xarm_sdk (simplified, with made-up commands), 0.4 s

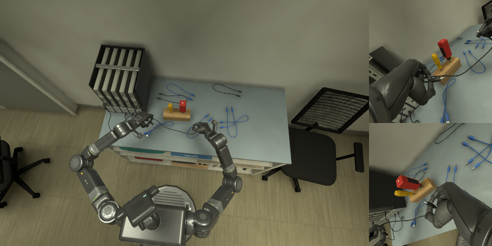R 582 -137 201, 16 92 -36, 73 -35 -59, 0, tips 18 35 107, 19 55 108, 7 45 62, -10 43 56, -22 42 51. L 582 127 202, 17 -31 -93, -89 37 -29, 0, tips 17 -37 105, 20 -51 108, 6 -45 63, -10 -42 56, -22 -42 51. Base. Camera 159 -122 1354, 35 3 -93, 11 -99 1
right.set_servo_cartesian([581.5, -136.9, 200.5, -121.2, -46.4, 13.9])
right.set_gripper_position(2)
right.move_thumb(17.5, 34.6, 106.7)
right.move_index(18.7, 54.9, 108.1)
right.move_middle(6.6, 44.9, 62.0)
right.move_ring(-10.0, 43.2, 56.0)
right.move_little(-22.0, 42.0, 51.2)
left.set_servo_cartesian([581.9, 126.9, 201.9, -163.0, -12.4, -116.3])
left.set_gripper_position(0)
left.move_thumb(17.0, -36.6, 105.4)
left.move_index(20.0, -51.2, 107.6)
left.move_middle(6.5, -44.6, 63.1)
left.move_ring(-10.1, -42.2, 56.0)
left.move_little(-21.9, -41.9, 50.6)
base.move(0.0, 0.0, 0.0)

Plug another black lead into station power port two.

right.set_servo_cartesian([576.1, -87.8, 194.7, -114.0, -40.5, 8.4])
right.set_gripper_position(0)
right.move_thumb(18.7, 40.7, 104.4)
right.move_index(19.7, 48.8, 104.8)
right.move_middle(6.6, 44.2, 62.6)
right.move_ring(-10.1, 43.5, 55.9)
right.move_little(-21.6, 42.0, 51.1)
left.set_servo_cartesian([584.8, 159.4, 190.2, -162.9, -15.9, -103.0])
left.set_gripper_position(3)
left.move_thumb(18.4, -47.3, 99.5)
left.move_index(21.2, -40.4, 100.3)
left.move_middle(6.5, -44.6, 63.0)
left.move_ring(-10.6, -41.7, 56.7)
left.move_little(-21.5, -41.9, 50.5)
base.move(0.0, -0.1, 0.0)
